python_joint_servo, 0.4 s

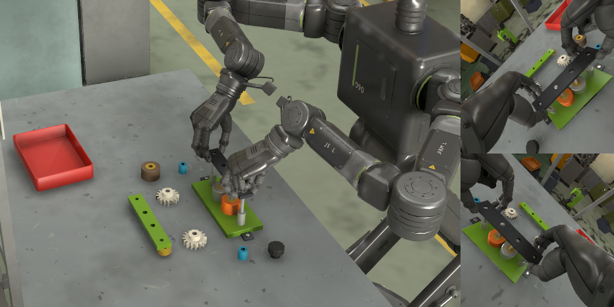R joints 90 44 -90 125 53 -71 72, 435 -82 107, -1 7 -100, 96 28 1, 27, tips 16 24 124, 24 69 125, 6 64 124, -10 43 56, -22 42 51. L joints 85 42 -84 124 52 -75 70, 436 71 107, -1 -7 -100, -96 30 -2, 27, tips 16 -23 124, 24 -68 126, 7 -63 125, -10 -43 56, -22 -42 51. Torso joints 284. Base. Camera 1080 1219 1106, -39 -73 -57, -90 43 6
right.servo_j([1.577, 0.767, -1.575, 2.186, 0.932, -1.245, 1.257])
right.gripper.move(0.027)
right.move_thumb(0.016, 0.024, 0.124)
right.move_index(0.024, 0.069, 0.125)
right.move_middle(0.006, 0.064, 0.124)
right.move_ring(-0.010, 0.043, 0.056)
right.move_little(-0.022, 0.042, 0.051)
left.servo_j([1.488, 0.728, -1.475, 2.169, 0.910, -1.308, 1.219])
left.gripper.move(0.027)
left.move_thumb(0.016, -0.023, 0.124)
left.move_index(0.024, -0.068, 0.126)
left.move_middle(0.007, -0.063, 0.125)
left.move_ring(-0.010, -0.043, 0.056)
left.move_little(-0.022, -0.042, 0.051)
torso.move(0.284)
base.move(0.000, 0.000, 0.000)

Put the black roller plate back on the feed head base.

right.servo_j([1.562, 0.766, -1.581, 2.182, 0.914, -1.234, 1.254])
right.gripper.move(0.013)
right.move_thumb(0.015, 0.056, 0.112)
right.move_index(0.022, 0.050, 0.119)
right.move_middle(0.006, 0.050, 0.118)
right.move_ring(-0.011, 0.043, 0.056)
right.move_little(-0.021, 0.041, 0.051)
left.servo_j([1.475, 0.731, -1.481, 2.166, 0.898, -1.294, 1.210])
left.gripper.move(0.012)
left.move_thumb(0.015, -0.057, 0.112)
left.move_index(0.021, -0.048, 0.120)
left.move_middle(0.006, -0.049, 0.119)
left.move_ring(-0.010, -0.042, 0.056)
